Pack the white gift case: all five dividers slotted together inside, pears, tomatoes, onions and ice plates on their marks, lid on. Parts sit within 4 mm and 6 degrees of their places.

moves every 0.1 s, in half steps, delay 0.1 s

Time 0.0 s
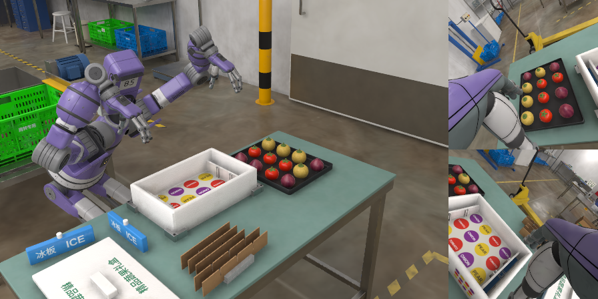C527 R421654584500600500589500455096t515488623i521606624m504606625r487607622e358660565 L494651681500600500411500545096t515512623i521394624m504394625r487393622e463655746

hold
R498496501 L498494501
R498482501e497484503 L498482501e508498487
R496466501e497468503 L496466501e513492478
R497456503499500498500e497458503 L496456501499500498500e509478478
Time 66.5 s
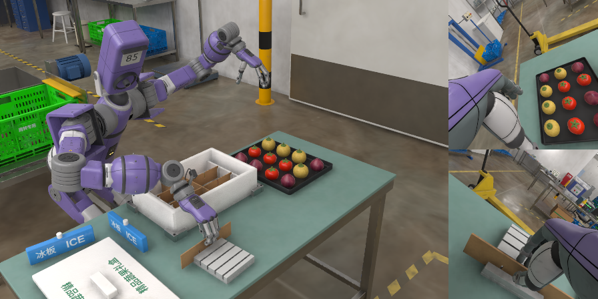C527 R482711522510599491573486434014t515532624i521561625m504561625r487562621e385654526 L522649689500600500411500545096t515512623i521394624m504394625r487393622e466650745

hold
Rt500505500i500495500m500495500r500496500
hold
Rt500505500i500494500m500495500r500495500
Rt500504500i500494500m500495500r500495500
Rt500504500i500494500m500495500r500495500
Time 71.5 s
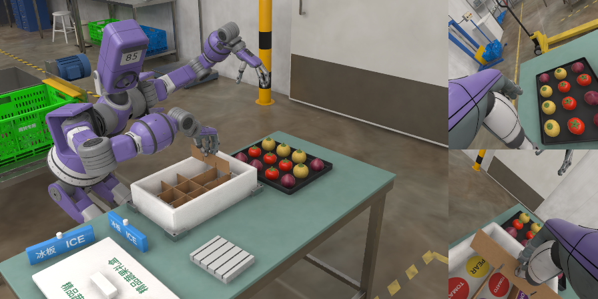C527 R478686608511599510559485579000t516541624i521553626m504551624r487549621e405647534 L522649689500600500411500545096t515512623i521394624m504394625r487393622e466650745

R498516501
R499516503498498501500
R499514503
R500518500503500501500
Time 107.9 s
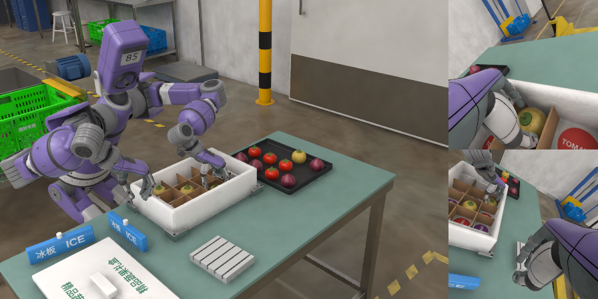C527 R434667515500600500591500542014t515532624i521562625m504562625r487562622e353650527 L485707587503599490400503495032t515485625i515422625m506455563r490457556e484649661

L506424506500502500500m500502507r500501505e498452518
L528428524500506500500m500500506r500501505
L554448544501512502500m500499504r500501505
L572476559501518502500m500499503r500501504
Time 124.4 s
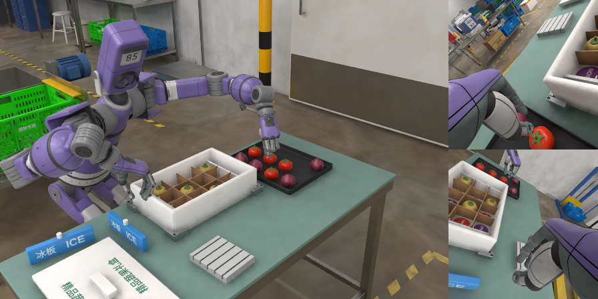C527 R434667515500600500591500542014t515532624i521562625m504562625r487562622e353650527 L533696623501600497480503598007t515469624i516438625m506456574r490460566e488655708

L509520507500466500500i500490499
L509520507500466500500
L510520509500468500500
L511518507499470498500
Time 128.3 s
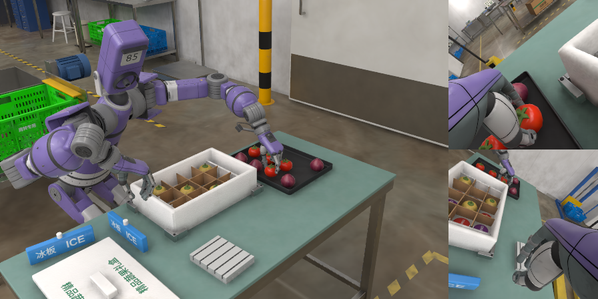C527 R434667515500600500591500542014t515532624i521562625m504562625r487562622e353650527 L537713625502600498436503577024t515480624i515425625m506456565r490459557e487659712

L474410486502506499500e497458499
L455408476500510500500m500499499r499499499e497460499
L435428466500514500500
L420446455500518500500
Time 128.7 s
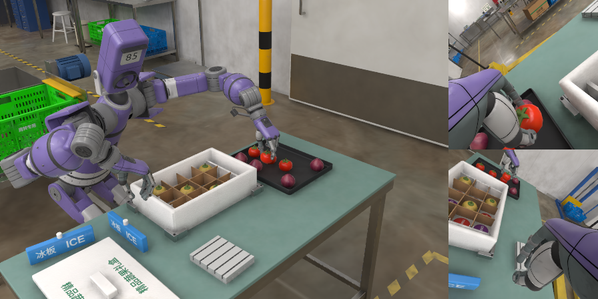C527 R434667515500600500591500542014t515532624i521562625m504562625r487562622e353650527 L531695622502600498440503580025t515480624i515425625m506455563r490457556e487650711

L409466448500522500500
L404490447500522500500
L402502446500524500500e505490473
L404510446501524502500e506490464
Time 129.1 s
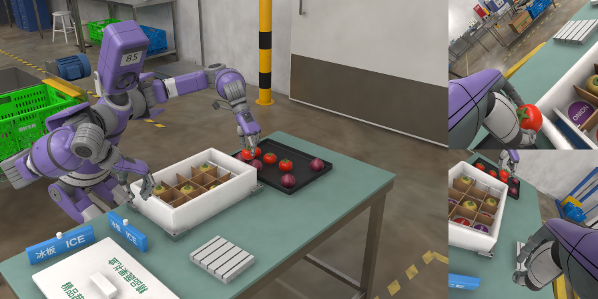C527 R434667515500600500591500542014t515532624i521562625m504562625r487562622e353651527 L515687613503600498451503587025t515480624i515425625m506455562r489457556e487647708

L402512446501522502500e507496461
L404514447501522502500e507500455
L404510447498522501500e505496449
L399512445498524501500e504498439
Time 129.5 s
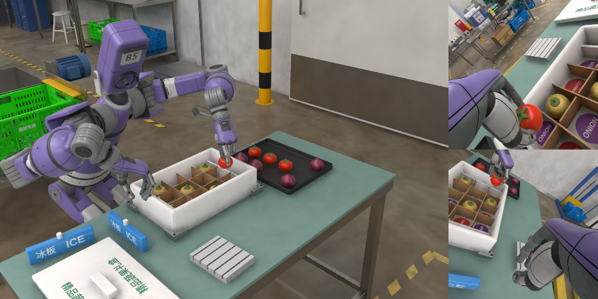C527 R434667515500600500591500542014t515532624i521562625m504562625r487562622e353650527 L492689600502600498469502595025t515480624i515425625m506455562r489457556e489645699

L401512444500524500500e502498435
L401512444500522500500e499494432
L402510446498522501500
L405512449498522501500
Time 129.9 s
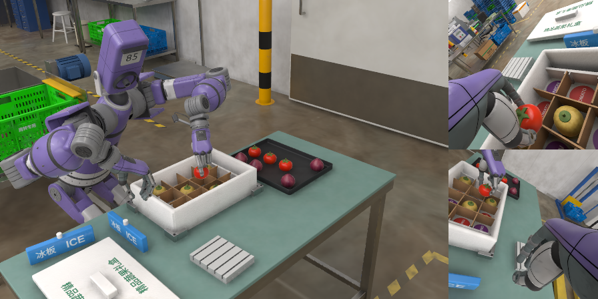C527 R434667515500600500591500542014t515532624i521562625m504562625r487562622e353650527 L470692588502600497485503599025t515480624i515425625m506455562r489457556e489644685

L413512453501520502500
L428510460500518500500
L444516469498514501500
L470524483e496510476
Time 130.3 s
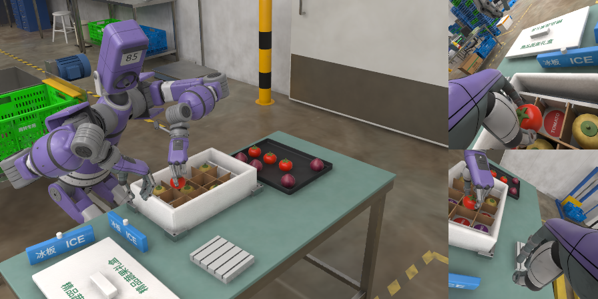C527 R434667515500600500591500542014t515532624i521562625m504562625r487562622e353650527 L451694578501600497501503600025t515480624i515425625m506455562r489457556e487645670

Re500500500 L489522493500502500500e499508492
Le499500496
L500500500
hold
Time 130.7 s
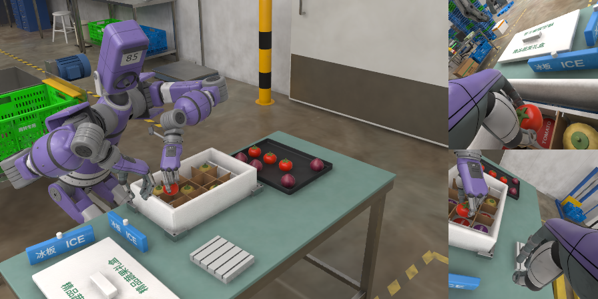C527 R434667515500600500591500542014t515532624i521562625m504562625r487562622e353650527 L447698575501600497504503600025t515480624i515425625m506455562r489457556e486646666

hold
L501512502
L499528503
L497540503501500502500
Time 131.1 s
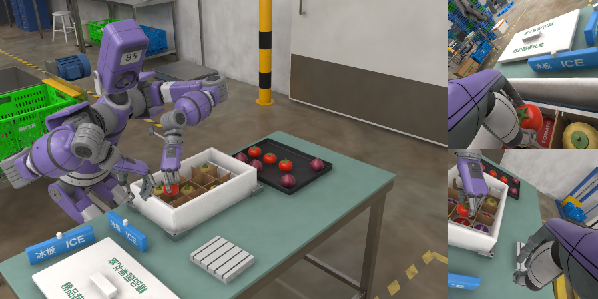C527 R434667515500600500591500542014t515532624i521562625m504562625r487562622e353650527 L447699575501600497504503600025t515480624i515425625m506455562r489457556e486647666

L498546501
L500542500
L500534500
L500526500
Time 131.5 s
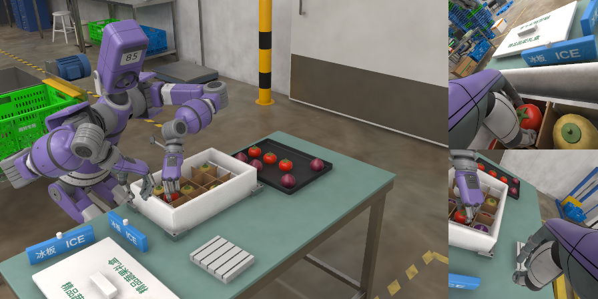C527 R434667515500600500591500542014t515532624i521562625m504562625r487562622e353650527 L447708576500600497504503600025t515480624i515425625m506455562r489457556e487653666

L500520500
L501514502
hold
hold
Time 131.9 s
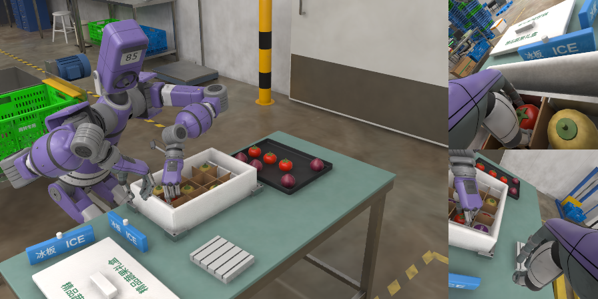C527 R434667515500600500591500542014t515532624i521562625m504562625r487562622e353650527 L447712576500600497504503600024t514479624i515426625m506455562r489457556e487656666

hold
Lt501495499i500506499
L503502501t500501500i499500500
L503500501i500499500
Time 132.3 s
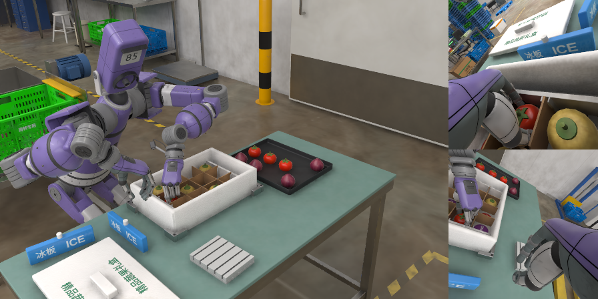C527 R434667515500600500591500542014t515532624i521562625m504562625r487562622e353650527 L447712576500600497504503600025t513479624i515425625m506455562r489457556e487656666

Lt500502500i500498500
L503494501t500503500i500497500
L501484502t501504500i500497500e501486504
L500466500t501505500i500496500e498470501
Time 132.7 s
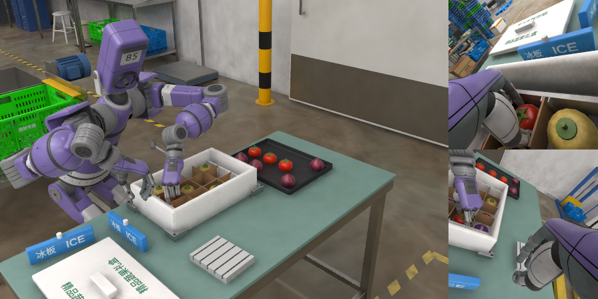C527 R434667515500600500591500542014t515532624i521562625m504562625r487562622e353650527 L447712576500600498504502600026t513480624i515424626m506455562r489457556e487656666

L500450500
L499448498t501505499i499495499
L498456501t502505499i499494499
L500472500t502506500
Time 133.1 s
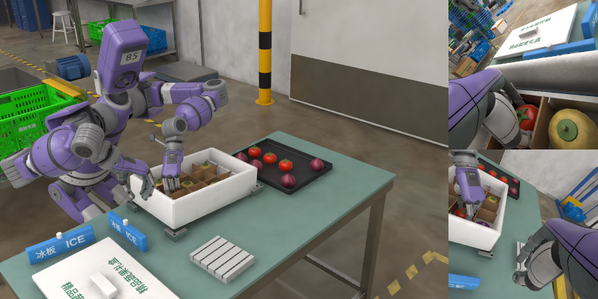C527 R434667515500600500591500542014t515532624i521562625m504562625r487562622e353650527 L447705576500600497504503600027t513481624i516424626m506455562r489457556e486650666

L500488500i499493499
Lt502505501i499494500m500500501
Lt500501500i500502500m500501505r500502505
Lt500498500i500504501m500502507r501503506
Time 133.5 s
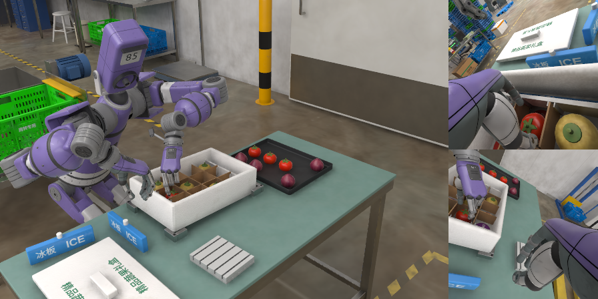C527 R434667515500600500591500542014t515532624i521562625m504562625r487562622e352650527 L447700576500600497504503600036t515487624i515418624m506455563r489457556e486648667

Lm500502508r501502507
R500504513500498500500t500494500i500506500m500506500r500506500 L500494500t501500500i500500501m500500506r500501505
R500514534500494500500t500489500i500511500m500511500r500510500 L500482500t500501500m500500504r500500504
R500522559499488503500r500510500 L500468500i500499500
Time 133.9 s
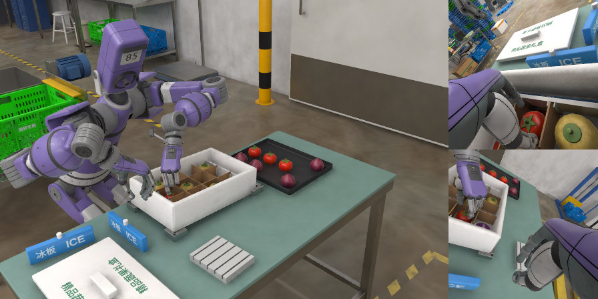C527 R434667516500600500590500543017t515531624i521563625m504563625r487563622e352650527 L447700576500600497504503600032t515485624i515421626m506457572r490460564e486648667

R501530578499484503500i500505500 L500456500m500500501
R501536591499480503500 L505460507500498500500m500500501
R499538598499480504500 L515478518498492501500
R502538599499480504500 L530496536498482501500e509490543
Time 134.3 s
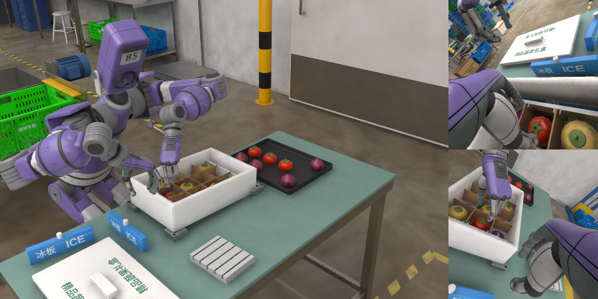C527 R434673532498600499585502552036t515522624i521572625m504572625r487573622e349652527 L447692576500600497503503600033t515486624i515420626m506457574r490460566e486644667

R501538597499480503500 L542502553498474501500
R500534587499482503500 L552500566499470503500
R501526572499484503500 L556498573501468502500
R502522559501488502500 L562500577501464502500e504496588
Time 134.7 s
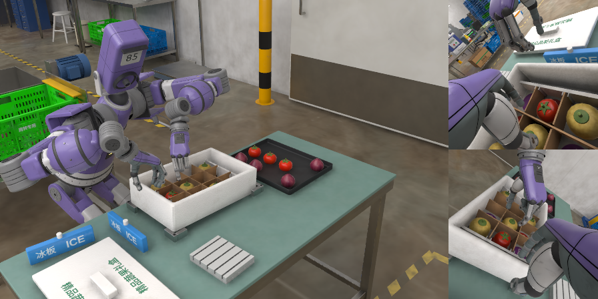C527 R434681552496600497577505564036t515521624i521572625m504573625r487573622e350654527 L456691587500600495486504599033t515486624i515420626m506457574r490460566e488643680

R500516542501492502500e511494500 L563500579498462501500
R499510526501494502500 L562500577498462501500
L563500579501462502500
R501504502 L563504579501464502500
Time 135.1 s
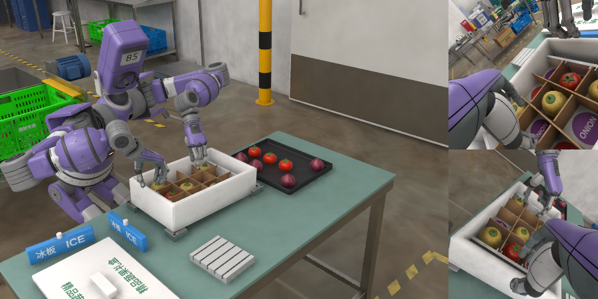C527 R434685562495600496572507569036t515521624i521572625m504573625r487573622e352653527 L469691604500600494459506591033t515486624i515420626m506457574r490460566e488643699

L562500577498464501500
L563498579498464501500
L563500579501462502500
L561500576501464502500e471506568
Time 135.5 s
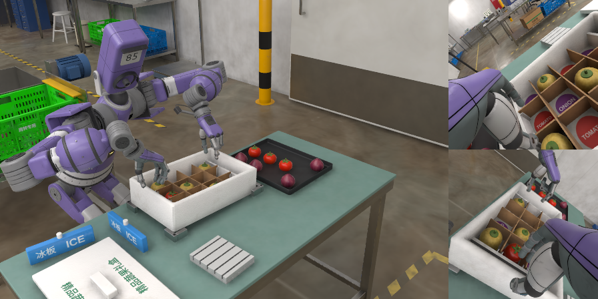C527 R434685562495600496572506570036t515521624i521572625m504573625r487573622e352653527 L481691619501600493439506579033t515486624i515420626m506457574r490460566e484646717

L562500577501462502500e469506567
L562500577500464500500e468510558
L562502577500464500500e468512552
L561500576498464501500
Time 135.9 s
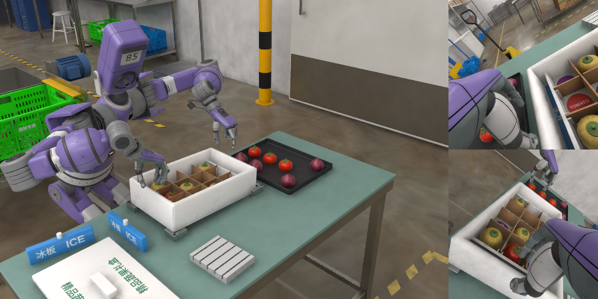C527 R434685562495600496572506570036t515521624i521572625m504573625r487573622e352653527 L496691638501600493417505556033t515486624i515420626m506457574r490460566e477648732

L563500579499462503500
L562500577499464503500
L562500577500464500500
L559504574500464500500
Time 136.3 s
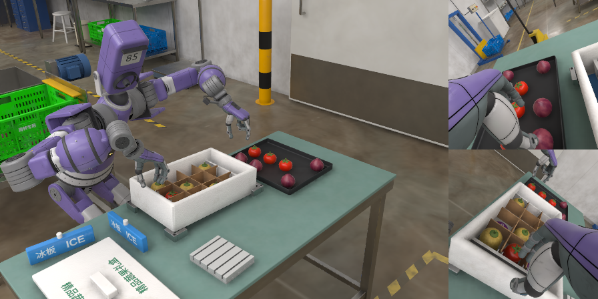C527 R434685562495600496572506570036t515521624i521572625m504573625r487573622e352653527 L510691655501600492405504531033t515486624i515420626m506457574r490460566e470652741

L558514573501464502500
L550530561500470500500
L532548542500480500500e490510512
L516550522500490500500e494508506
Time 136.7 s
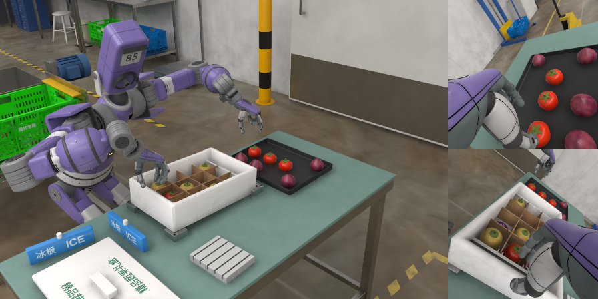C527 R434685562495600496572506570036t515521624i521572625m504573625r487573622e352653527 L521693669502600492400503508033t515486624i515420626m506457574r490460566e466654746

L507542508e498504505
L500528500
L499512498
hold
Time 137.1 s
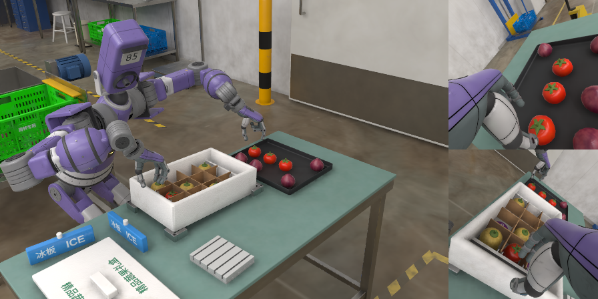C527 R434685562495600496572506570036t515521624i521572625m504573625r487573622e352653527 L524704673503600492400503502033t515486624i515420626m506457574r490460566e465656747

hold
R497516503499500498500
R496532506
R496538506
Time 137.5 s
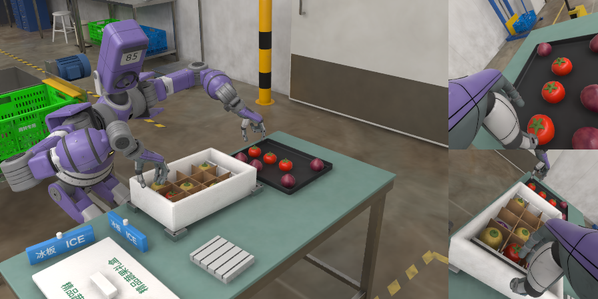C527 R434686562495600496572506570036t515521624i521572625m504573625r487573622e352653527 L524704673503600492400503502033t515486624i515420626m506457574r490460566e465656747

R497536503
R498534501
R498526501
R500514500
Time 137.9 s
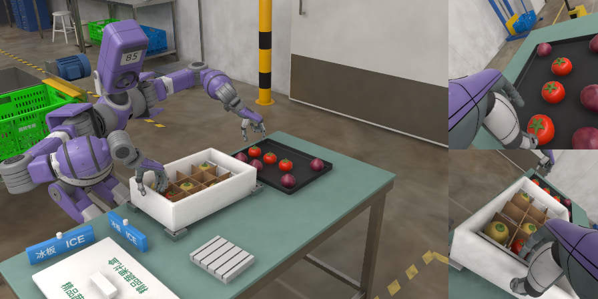C527 R433694563495600496572506569036t515521624i521572625m504573625r487573622e350655527 L524704673503600492400503502033t515486624i515420626m506457574r490460566e465656747

R500506500
hold
hold
Rt500503500i500498500m500497500r500497500
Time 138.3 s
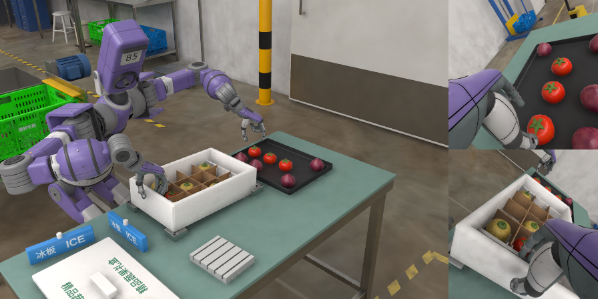C527 R433696563495600496572506570036t515521624i521572625m504573625r487573622e349656527 L524704673503600492400503502033t515486624i515420626m506457574r490460566e465656747

Rt500505500i500495500m500495500r500495500
Rr500495500
Rt500504500i500495500m500495500r500495500
Rt500503500i500495500m500495500r500495500
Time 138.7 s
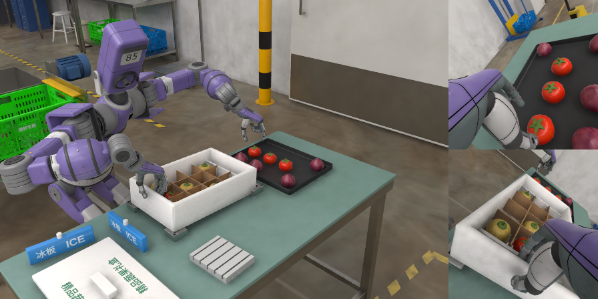C527 R433696563495600496572506570027t515526624i521568625m504568625r487568622e349656527 L524704673503600492400503502033t515486624i515420626m506457574r490460566e465656747

Rt500503500i500495500m500495500r500495500
Rt500503500i500495500m500495500r500495500
Rt499504500i500495500m500495500r500495500
Rt499504500i500497500m500498500r500494500
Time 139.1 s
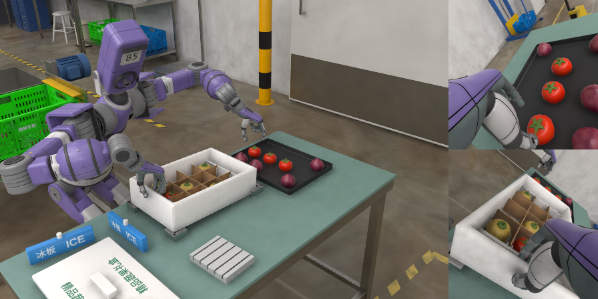C527 R433696563495600496572506570018t516530624i521562626m504562625r487562622e349656527 L524704673503600492400503502033t515486624i515420626m506457574r490460566e465656747

Rt500501500i500501500m500501500r500499500
Rt501505499i500496499m501498499r501498499
Rt501510497i500493498m501496498r501497499
Rt501514496i500490497m500494498
Rt501513496m500495498r500497499
Rt501513496r500496498
Ri499491497
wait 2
R500500500
R503498501
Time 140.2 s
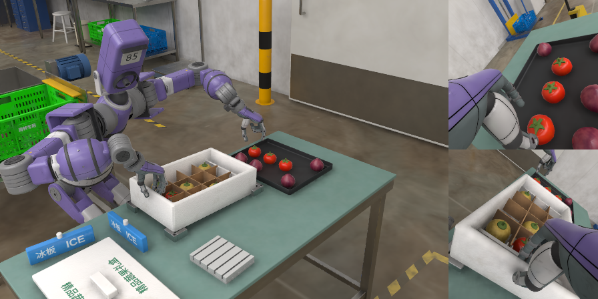C527 R433696563495600496571506570014t515532624i521560626m504560625r487560622e349656527 L524704673503600492400503502033t515486624i515420626m506457574r490460566e465656747

R504498505498502501500
R505498509t501514496r500498499
R505498509499502498500
hold
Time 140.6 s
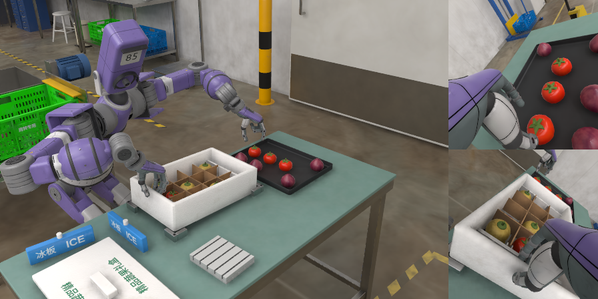C527 R433696564495600495572507569014t515531624i521559625m504560625r487560622e351655527 L524704673503600492400503502033t515486624i515420626m506457574r490460566e465656746

R500502500
R499506498501500497500
R497508497503500497500
R497508497503500497500
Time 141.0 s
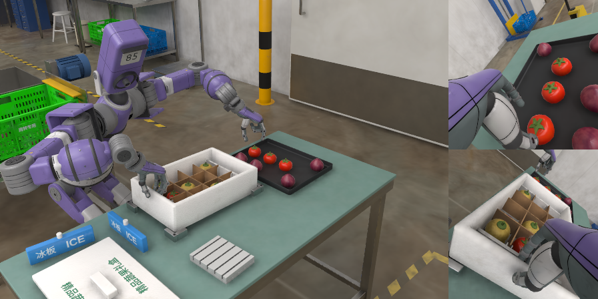C527 R434698564496600496572505569014t515531624i521559625m504560625r487560621e350656527 L524704673503600492400503502033t515486624i515420626m506457574r490460566e465656747

R497510497503500497500
R497512497503500497500
R497512497503500497500
R497510497
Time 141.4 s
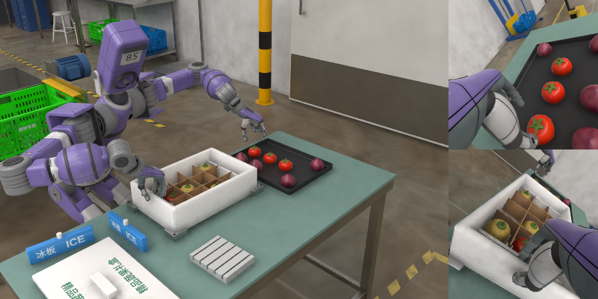C527 R433700564499600499572502569014t515531624i521559625m504560625r487560622e347657528 L524704673503600492400503502033t515486624i515420626m506457574r490460566e465656747

R497506499501500497500
R497504499
R497504499
R499502498502502499500
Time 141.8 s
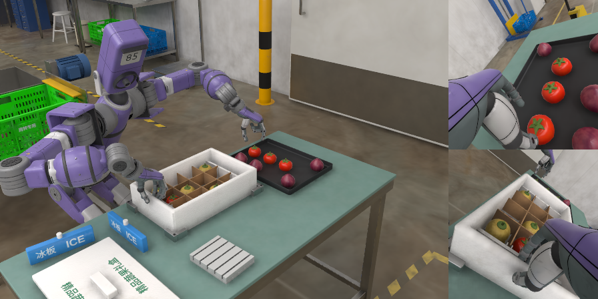C527 R433702563500600499572500569014t515531624i521559625m504560625r487560622e346657528 L524704673503600492400503502033t515486624i515420626m506457574r490460566e465656747

R499500498
R500500500
R500500500
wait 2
Rt501507498i500496499m500498500r500499500
Rt501500500i500499500m500499500r500499500
Rt500499500i500501500m500501500r500501500
Rt500499500i500502500m500502500r500502500
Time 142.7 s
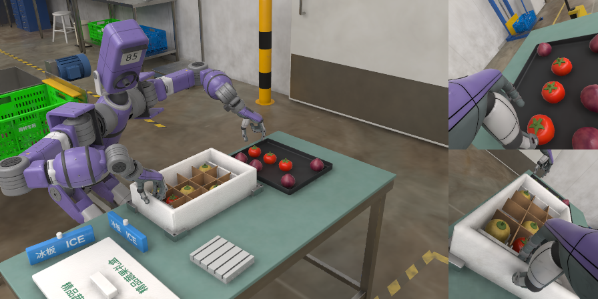C527 R433702563500600500573500569017t515529625i521561626m504561626r487561622e345657528 L524704673503600492400503502033t515486624i515420626m506457574r490460566e465656747

Rt500498500i500502500m500503500r500503500
Rt500497500i500503500m500503500r500503500
Rt500493500i500508500m500508500r500508500
Rt500495500
hold
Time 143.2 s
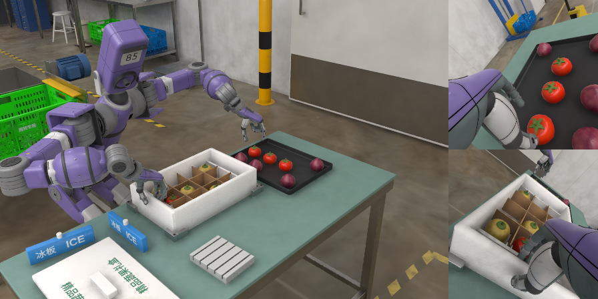C527 R433702563500600500573500569028t515525625i521567626m504568626r487568622e345657528 L524704673503600492400503502033t515486624i515420626m506457574r490460566e465656747

hold
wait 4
R500496500
R500486500
R500474500
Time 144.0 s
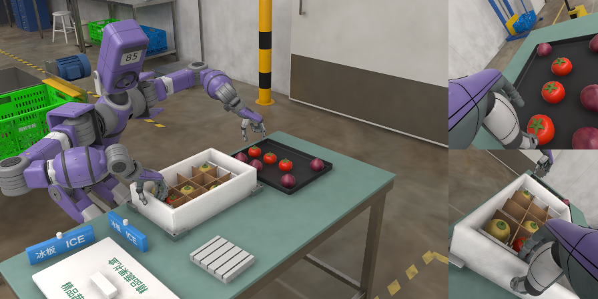C527 R433702563500600500573500569032t515523624i521570626m504570626r487570622e345657528 L524704673503600492400503502033t515486624i515420626m506457574r490460566e465656747

R500464500
R499462498
R496464495
R488464483500504500500
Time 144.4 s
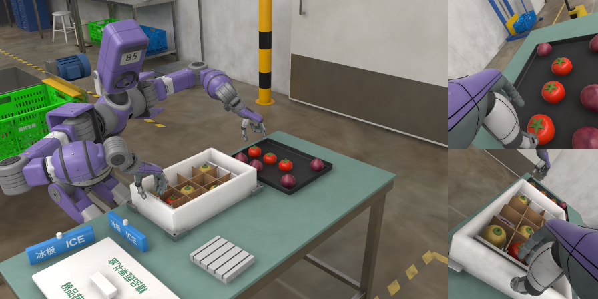C527 R433695563500600500573500569032t515523624i521570626m504570626r487570622e346656528 L524704673503600492400503502033t515486624i515420626m506457574r490460566e465656747

R474460465500510500500
R460456449500514500500
R454452438500516500500
R451452435501518502500
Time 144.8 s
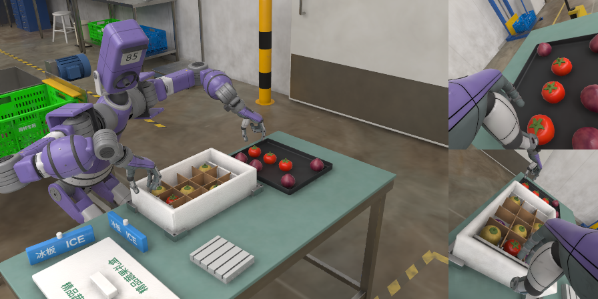C527 R427686556501600500577499564032t515523624i521570626m504570626r487570622e339656530 L524704673503600492400503502033t515486624i515420626m506457574r490460566e465656747

R450452431501518502500e465508515
R450452431501518502500e472510512
R453454436498518501500e480508509
R459460445498516501500e487504505
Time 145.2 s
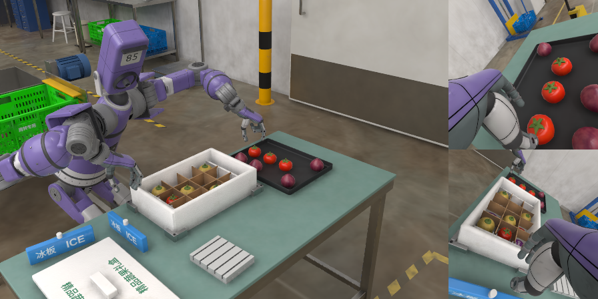C527 R417676541500600501585499553032t515523624i521570626m504570626r487570622e331658534 L524704673503600492400503502033t515486624i515420626m506457574r490460566e465656747

R466466453501512502500
R473472461501510502500
R480482473498508501500
R488488483
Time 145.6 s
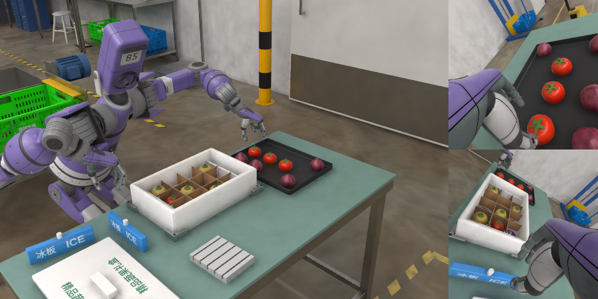C527 R409668531500600501590499544032t515523624i521570626m504570626r487570622e329658535 L524704673503600492400503502033t515486624i515420626m506457574r490460566e465656747

R495494493500502500500
hold
hold
hold
